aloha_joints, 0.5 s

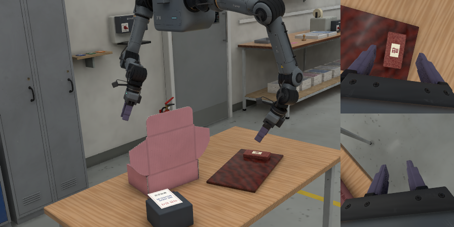R joints 22 6 -67 91 -5 -93 -88, 398 49 966, 35 -14 -93, -37 -93 0, 40. L joints -26 84 -80 82 32 29 -149, 4 533 894, 24 -45 -86, -89 -46 0, 86. Torso joints 636. Base. Camera 1254 1664 1502, -54 -79 -28, -81 58 -6
[-0.462, 1.469, -1.399, 1.428, 0.564, 0.514, -2.592, 0.91, 0.375, 0.105, -1.167, 1.583, -0.091, -1.616, -1.535, 0.42, 0.636, 0.000, 0.000, 0.000]

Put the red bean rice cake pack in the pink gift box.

[-0.408, 1.376, -1.376, 1.362, 0.466, 0.492, -2.631, 0.91, 0.376, 0.105, -1.168, 1.583, -0.091, -1.616, -1.535, 0.42, 0.636, 0.000, 0.000, 0.000]
